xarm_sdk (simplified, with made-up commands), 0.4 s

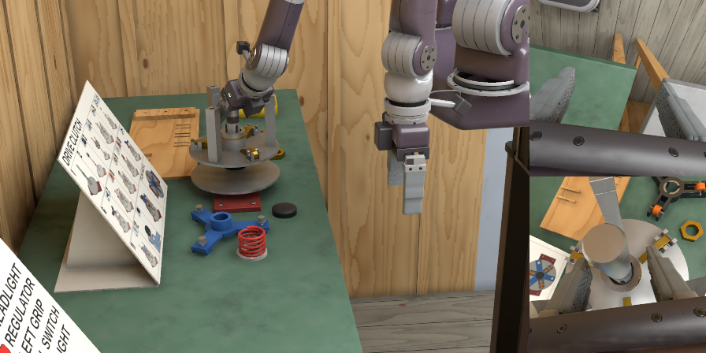R 467 -251 175, 31 -62 -72, -89 -46 1, 64. L 230 330 250, 0 0 -100, 0 100 0, 94. Base. Camera 539 1545 856, -7 -90 -42, -100 9 -3
right.set_servo_cartesian([467.2, -251.2, 175.5, 179.5, -43.7, -62.4])
right.set_gripper_position(583)
left.set_servo_cartesian([230.1, 330.0, 249.8, 180.0, -0.1, -180.0])
left.set_gripper_position(850)
base.move(0.0, 0.0, 0.0)

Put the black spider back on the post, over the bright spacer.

right.set_servo_cartesian([468.0, -253.1, 260.4, 179.6, -43.5, -63.0])
left.set_servo_cartesian([230.3, 329.9, 249.8, 179.9, -0.2, -180.0])
base.move(-0.1, 0.1, 0.0)
